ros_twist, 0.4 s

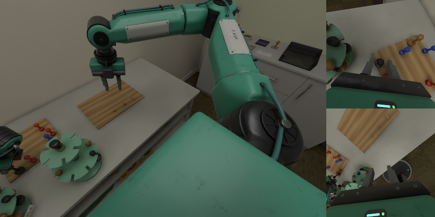R 545 -208 306, 7 8 -99, -55 -83 -11, 39. L 694 288 85, 25 52 -82, 90 -44 0, 40. Base. Camera 110 -55 676, 44 -45 -78, -71 -70 0

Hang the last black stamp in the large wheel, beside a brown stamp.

right_twist: {linear: {x: 0.000, y: 0.000, z: 0.000}, angular: {x: 0.00, y: 0.00, z: 0.00}}
right_gripper: {position: 0.039}
left_twist: {linear: {x: 0.004, y: 0.007, z: -0.011}, angular: {x: 0.00, y: 0.00, z: 0.00}}
left_gripper: {position: 0.040}
cmd_vel: {linear: {x: 0.000, y: 0.000}, angular: {z: 0.000}}
